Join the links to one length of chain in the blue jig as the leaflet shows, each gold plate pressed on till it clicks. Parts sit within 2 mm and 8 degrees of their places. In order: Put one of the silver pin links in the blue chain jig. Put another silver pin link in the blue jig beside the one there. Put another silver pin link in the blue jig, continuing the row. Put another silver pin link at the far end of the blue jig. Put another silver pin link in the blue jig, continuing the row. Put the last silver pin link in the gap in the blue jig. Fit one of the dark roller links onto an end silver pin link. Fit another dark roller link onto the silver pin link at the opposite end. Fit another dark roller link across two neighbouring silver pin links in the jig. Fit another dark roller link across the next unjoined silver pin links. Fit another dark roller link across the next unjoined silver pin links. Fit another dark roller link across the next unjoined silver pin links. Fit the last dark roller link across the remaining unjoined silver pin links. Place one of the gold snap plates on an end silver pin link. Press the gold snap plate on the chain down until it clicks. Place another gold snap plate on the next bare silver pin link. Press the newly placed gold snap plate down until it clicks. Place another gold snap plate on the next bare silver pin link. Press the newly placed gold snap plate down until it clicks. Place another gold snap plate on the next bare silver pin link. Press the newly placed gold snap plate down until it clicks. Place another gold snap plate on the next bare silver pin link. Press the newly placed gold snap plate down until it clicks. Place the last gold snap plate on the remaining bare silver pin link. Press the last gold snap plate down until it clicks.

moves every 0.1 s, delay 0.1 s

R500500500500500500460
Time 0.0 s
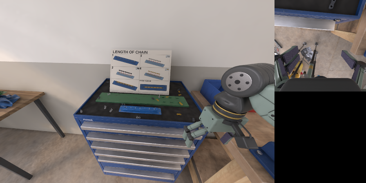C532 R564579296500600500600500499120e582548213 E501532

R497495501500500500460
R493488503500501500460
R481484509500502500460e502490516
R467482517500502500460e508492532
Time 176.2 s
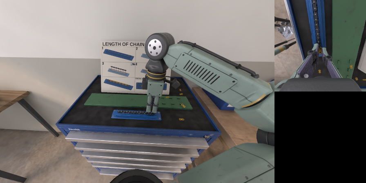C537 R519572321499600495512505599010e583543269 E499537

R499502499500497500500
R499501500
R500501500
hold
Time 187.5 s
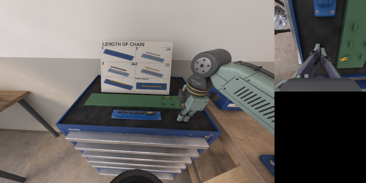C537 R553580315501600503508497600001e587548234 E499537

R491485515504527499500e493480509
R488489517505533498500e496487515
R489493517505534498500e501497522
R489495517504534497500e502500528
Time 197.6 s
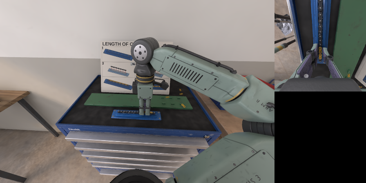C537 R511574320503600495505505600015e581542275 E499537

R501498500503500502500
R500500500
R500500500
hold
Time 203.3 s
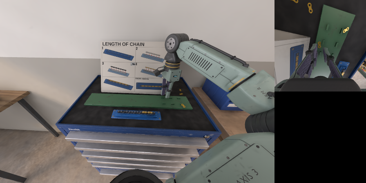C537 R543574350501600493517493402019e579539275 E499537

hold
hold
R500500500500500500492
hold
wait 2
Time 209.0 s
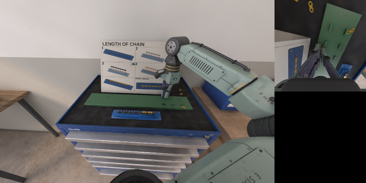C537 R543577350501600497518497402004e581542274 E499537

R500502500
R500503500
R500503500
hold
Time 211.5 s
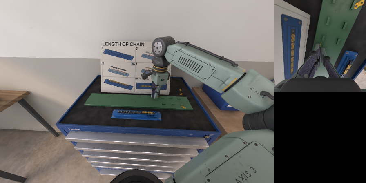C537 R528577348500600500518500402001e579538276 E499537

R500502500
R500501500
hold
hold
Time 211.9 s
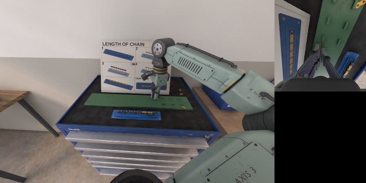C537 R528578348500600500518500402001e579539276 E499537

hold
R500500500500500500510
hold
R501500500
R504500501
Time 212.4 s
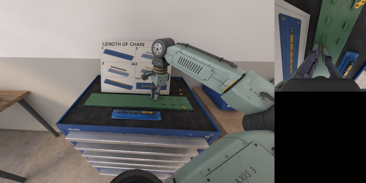C537 R528578348500600500518499402013e579539277 E499537

R507501502
R508501502500500500492
R506501501
hold
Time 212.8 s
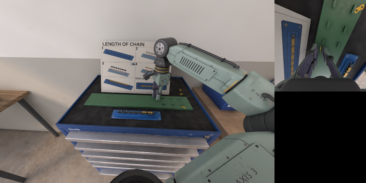C537 R531578349500600500518500402014e579540276 E499537

R501500500
hold
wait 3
R500500500500500500494
hold
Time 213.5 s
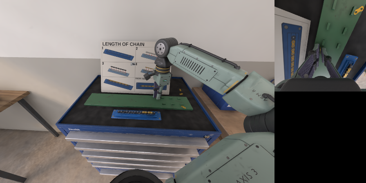C537 R531578348500600500518500402006e579540276 E499537

hold
hold
hold
hold
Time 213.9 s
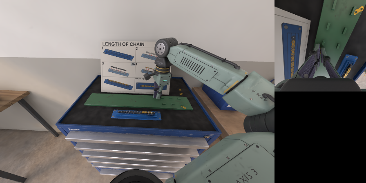C537 R531578348500600500518500402001e580540276 E499537

hold
hold
R500498500
R500494500
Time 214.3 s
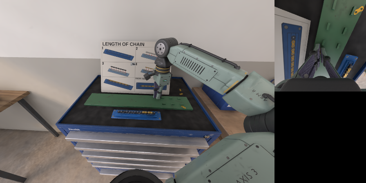C537 R531578348500600500518500402001e580540276 E499537

R501491500499495500500
R502490500498486499500
R504492499496478499500
R505495499495472498500e497504511
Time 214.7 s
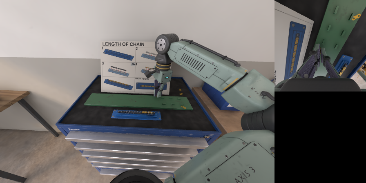C537 R532574348501600498531498405001e579540277 E499537

R506498499494469497500e497504512
R506499500495469496500e496501510
R506499500496469496500e495492503
R506500499496469495500e495491500
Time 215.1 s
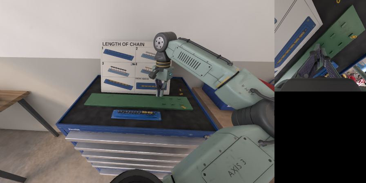C537 R535573348508599492569489429001e578541282 E499537

R507500499497469494500e498497502
R506502500497468494500e500502502
R505502500498471495500e498492495
R505502499498474495500e499491492
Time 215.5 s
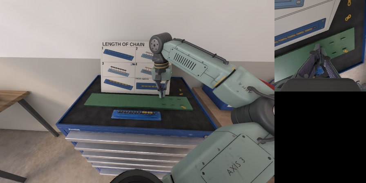C537 R537573348519598493592480468001e577539282 E499537

R504502499499480496500e501497495
R503503500500486498500e502502498
R502503501500492499500
hold
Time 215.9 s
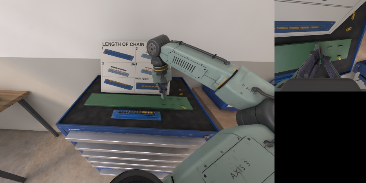C537 R539575348525597498597475493001e577538280 E499537

R500501500500499499500
hold
R500500500500500500500
hold
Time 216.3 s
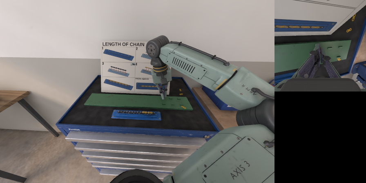C537 R539575348526596499596474495001e577538280 E499537

hold
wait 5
R500502499
R500503498500500499500
R500503499
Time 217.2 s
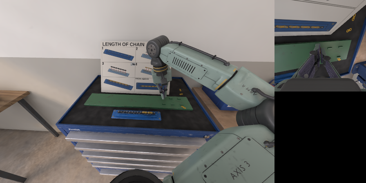C537 R539575348526597499596474495001e577538280 E499537

R500503500
R500503500
R500503500
hold
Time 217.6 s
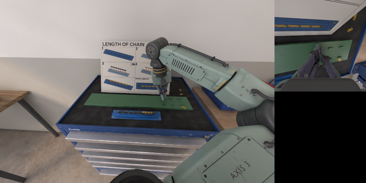C537 R539577347527596499596473495001e577539279 E499537

hold
R500502500500500500514
hold
hold
hold
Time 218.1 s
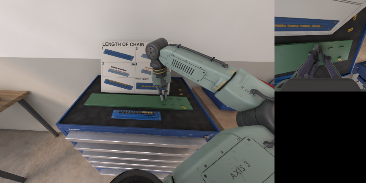C537 R539577347527596499596473495011e577539279 E499537

hold
hold
R500501500500500504500
R500501500500500512500
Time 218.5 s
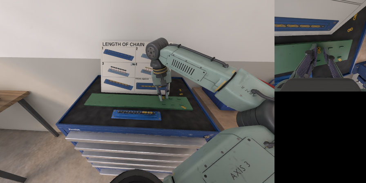C537 R539577347527596499596473495020e577539280 E499537

R501501500501500517500e512516488
R502500500501500518500e511509482
R501500500501500514500e508504483
R500500500501500507500
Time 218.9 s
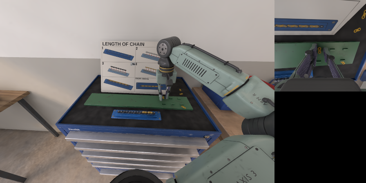C537 R539577347506600499600494495020e582544275 E499537

hold
hold
hold
R501500500500500500480
hold
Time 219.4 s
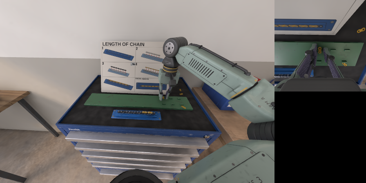C537 R539577347500600500600500495020e583544273 E499537

hold
hold
hold
hold
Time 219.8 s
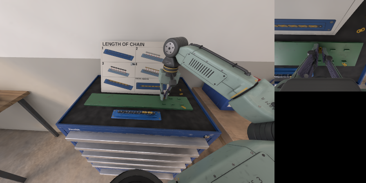C537 R540577347500600500600500495010e583544273 E499537

hold
hold
R500498500
R499494500
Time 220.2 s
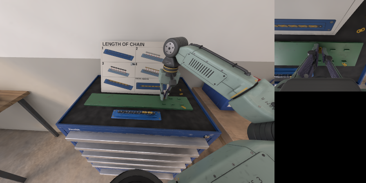C537 R540577347500600500600500495010e583544273 E499537

R494490496499494500500
R486486489499482500500
R480486484499473501500e499500504
R478490483499470501500e498494499
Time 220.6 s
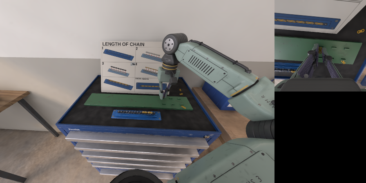C537 R537573345500600500600500507010e582544274 E499537

R477494482499470501500e497491497
R477497482499470501500e498498502
R477498482498470501500e499505508
R477499482498470501500e497499506
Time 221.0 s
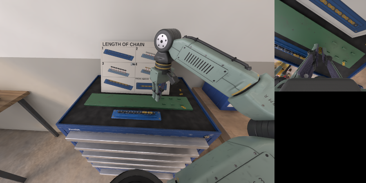C537 R527570338499600499587501549010e581542274 E499537

R476499482498470501500e496493502
R476500482498469500500e497498507
R477502482499469500500e497506514
R478503483499470501500e497507515
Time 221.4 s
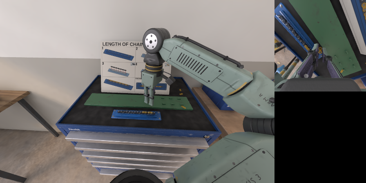C537 R517569330501600496556503583010e580541276 E499537

R479503484498473500500e495496507
R482504486498476500500e494493505
R485506489499481500500e497500507
R490506492499487500500e499505508
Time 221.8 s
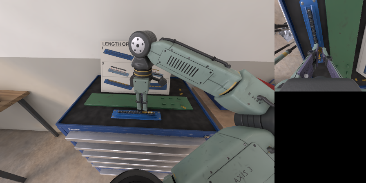C537 R508571323503600495518505598010e578541280 E499537

R495505496499493500500e500504505
R498503498
hold
R500501500
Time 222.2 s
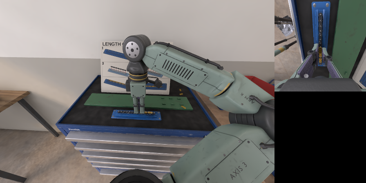C537 R505573320503600494505506600010e578542283 E499537

hold
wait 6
R500502500501500500500
R500505500
R500505500
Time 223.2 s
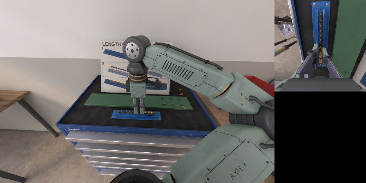C537 R505574320503600495506505600010e578542282 E499537

hold
R500501500
hold
hold
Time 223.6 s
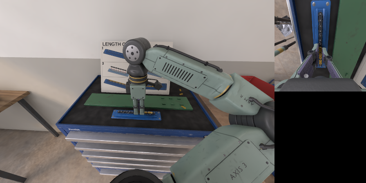C537 R505575320503600495506505600010e578543283 E499537

hold
R500500500
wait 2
R500500500500500500510
R500500500500500500505
hold
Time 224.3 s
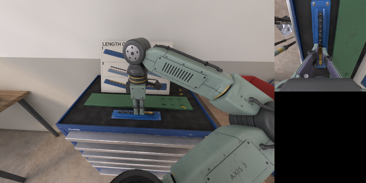C537 R505575320503600495506505600010e578543282 E499537

hold
R500498500502500501500
R500495500504499503500
R500495499504499503500
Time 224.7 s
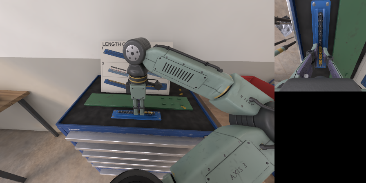C537 R505575320503600496506504600015e578543282 E499537

hold
hold
hold
R500500500500500500494
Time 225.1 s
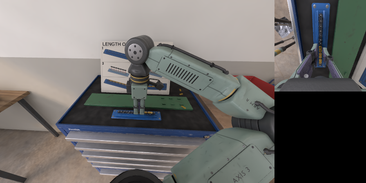C537 R505573320500600500505500600015e580544281 E499537

hold
hold
hold
hold
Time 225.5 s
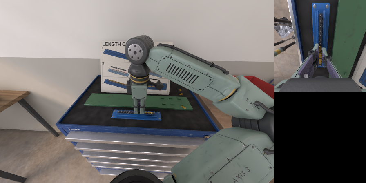C537 R505573320500600500505500600008e580545281 E499537

hold
R500501500
R500503500
R500505500
R500507500
R500509500
